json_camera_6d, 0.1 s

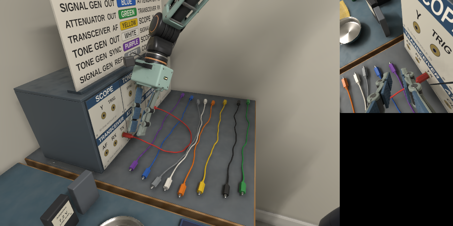R -92 39 577, -28 96 10, -81 -29 51, 23. Camera 440, -3 -86 -51
{"arm": {"position": [-0.092, 0.039, 0.577], "rotation": [-0.511, -0.060, -0.857, -0.813, -0.289, 0.505], "gripper": 0.023}}

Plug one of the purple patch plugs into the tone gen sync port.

{"arm": {"position": [-0.101, 0.081, 0.568], "rotation": [-0.367, -0.011, -0.930, -0.911, -0.198, 0.361], "gripper": 0.023}}
